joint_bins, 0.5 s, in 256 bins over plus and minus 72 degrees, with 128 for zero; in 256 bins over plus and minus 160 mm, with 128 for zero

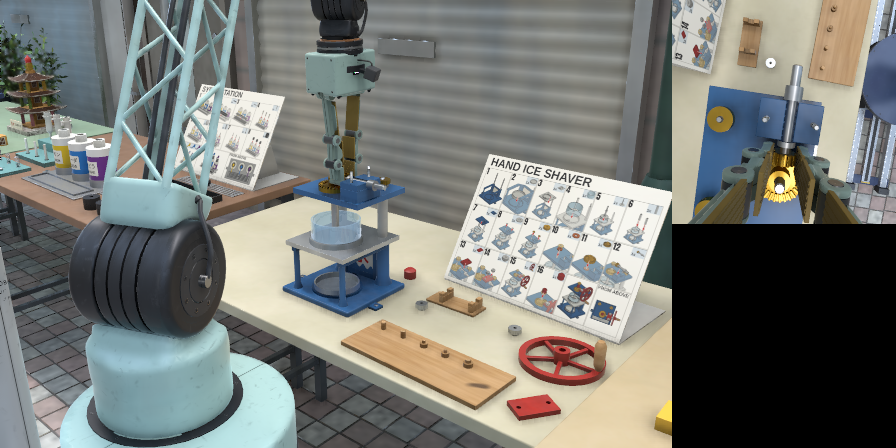R joints 68 23 111 -1 46 -68, 278 -613 284, -1 0 -100, -1 100 0, 27. Torso joints 31. Base. Camera -679 415 686, 65 -68 -35, -73 -68 -3

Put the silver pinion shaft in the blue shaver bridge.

128 128 128 128 128 128 53 128 128 128 128
